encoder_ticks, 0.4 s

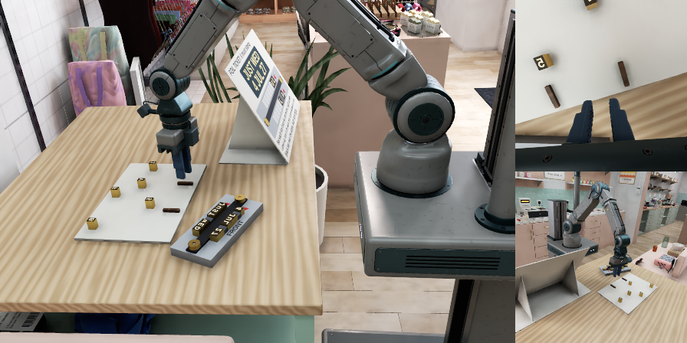R joints -3 37 -12 102 11 42 0, 575 -54 74, 0 0 -100, -26 -97 0, 20. Torso joints 559. Base. Camera 253 916 629, 13 -86 -49, -99 -11 -6
2011,2469,1908,3206,2174,2529,2048,20,559,0,0,2048

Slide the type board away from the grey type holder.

2094,2502,1950,3163,2144,2529,1874,20,559,0,0,2048
